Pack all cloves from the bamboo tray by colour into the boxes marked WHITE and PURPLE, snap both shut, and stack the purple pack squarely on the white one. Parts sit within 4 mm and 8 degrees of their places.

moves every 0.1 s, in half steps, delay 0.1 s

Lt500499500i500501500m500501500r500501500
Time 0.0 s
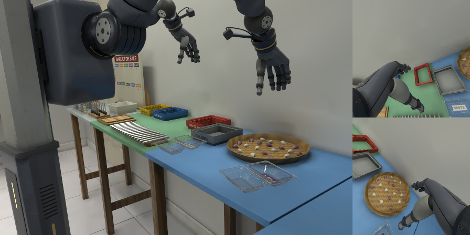C513 R570528460500600500566500575096t515488623i521606624m504606625r487607622l472604602e515424403 L514505539500600500434500425096t515512623i521394624m504394625r487393622l472396602e433469569

L497510492500502500500t500491501i500509501m500509500r500509500l500507504
L493524482500504500500t500488501i500513501m500512500r500512500l500509505
L488544468500508500500t500485501i500514501m500512500r500512500l501509504
L483562455500510500500t500487500i500512500m500512500r500512500l501510504
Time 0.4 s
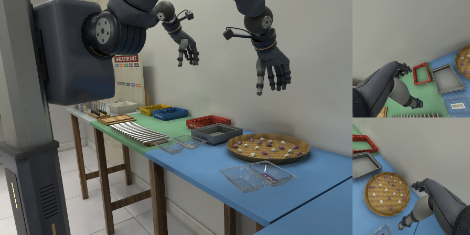C513 R570528460500600500566500575096t515488623i521606624m504606625r487607622l472604602e515424403 L513508537500600500433500426082t515502624i521406625m504404625r488404622l472403606e434470569

L479574447500512500500t500496500i500502500m500501500r500507500l500506502
L477578444500512500500t500483499i500508500m500505500r500506500l500506501
L477580442500512500500t500498500i500500499m500501500e511538494
L477582442500514500500t501485499i500508500m500506500e516538489
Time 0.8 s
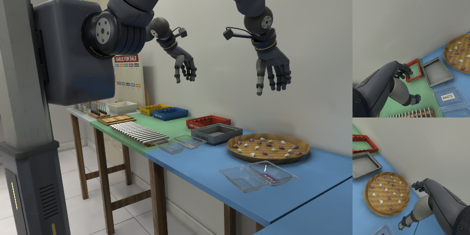C513 R570528460500600500566500575096t515488623i521606624m504606625r487607622l472604602e515424403 L508525525500600500426500432058t515487624i521416626m504411625r488414622l473413609e435479569

L479584443500514500500t500505500i500499500e515542487
L480584445498512499500e516544483
L480584450500512500500
L481588454500510500500
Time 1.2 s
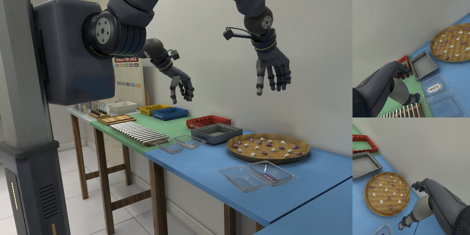C513 R570528460500600500566500575096t515488623i521606624m504606625r487607622l472604602e515424403 L504543513500600500420500440058t515489624i521416625m504416625r488415622l473413609e439488566

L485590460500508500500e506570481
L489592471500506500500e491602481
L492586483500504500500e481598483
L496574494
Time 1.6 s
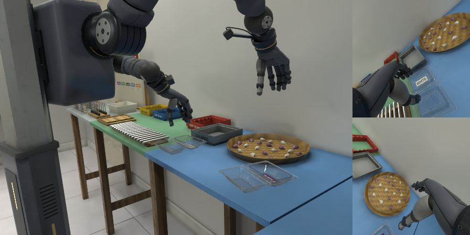C513 R570528460500600500566500575096t515488623i521606624m504606625r487607622l472604602e515424403 L501563505500600500416500445059t515490624i521416625m504416625r488415622l473413609e440504561

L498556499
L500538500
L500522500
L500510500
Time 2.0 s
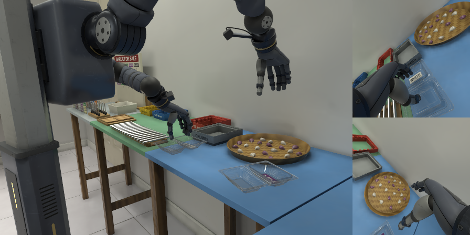C513 R570528460500600500566500575096t515488623i521606624m504606625r487607622l472604602e515424403 L501574505500600501416500445059t515490624i521416625m504416625r488415622l473413609e437514559

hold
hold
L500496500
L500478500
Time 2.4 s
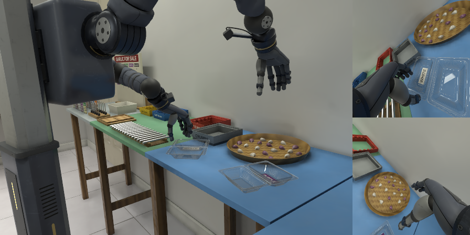C513 R570528460500600500566500575096t515488623i521606624m504606625r487607622l472604602e515424403 L501575504500600500416500445059t515490624i521416625m504416625r488415622l473413609e437515559

L501460498500498500500
L506456492500486500500
L512462483500472500500e521524463
L514476478500464500500e518552444
